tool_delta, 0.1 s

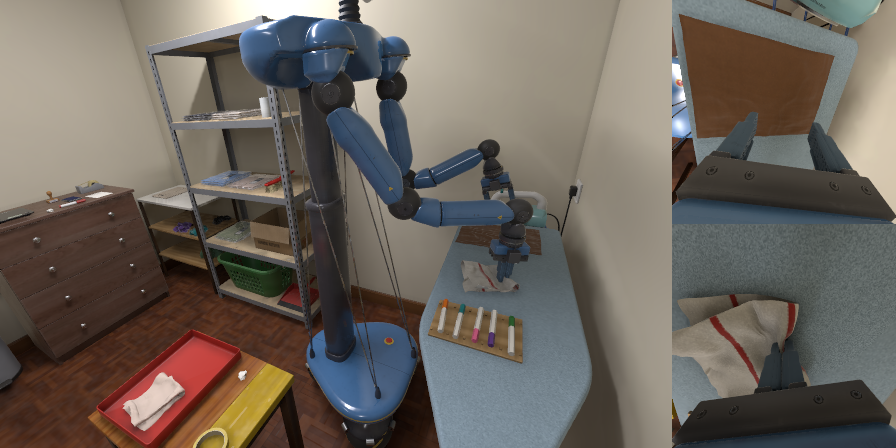R 481 581 796, -4 100 1, 99 4 -14, 5. L 603 459 1086, 27 95 -15, 83 -31 -47, 71. Base. Camera 1476, -3 41 91, 100 8 0

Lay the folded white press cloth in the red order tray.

R500494490500500500502 L500500500 B500500500
